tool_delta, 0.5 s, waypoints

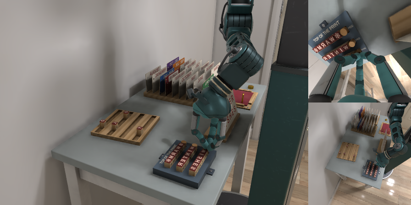R 143 422 626, -3 100 -7, 100 3 3, 0, tips 0 -6 152, 8 5 153, -7 4 153. Base. Camera 472, -1 43 90, 100 1 0

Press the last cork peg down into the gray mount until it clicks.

R504500507499501500515t500516491i477487484m524486483 B500500500
